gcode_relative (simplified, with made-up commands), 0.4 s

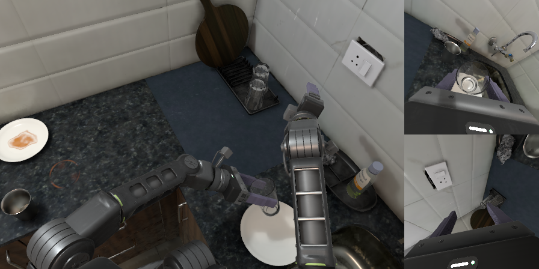R 229 -665 357, 57 -69 -45, -15 45 -88, 85. L 116 -493 169, -51 -74 -44, -84 32 43, 73. Camera -87 -103 1002, 47 -34 -82, -54 -84 4

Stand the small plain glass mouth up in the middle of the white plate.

T1 G91 G1 X-0.4 Y0.0 Z0.1
T2 G91 G1 X-60.1 Y-4.5 Z-16.1 A2.5 B-12.4 C-10.4 S63.0
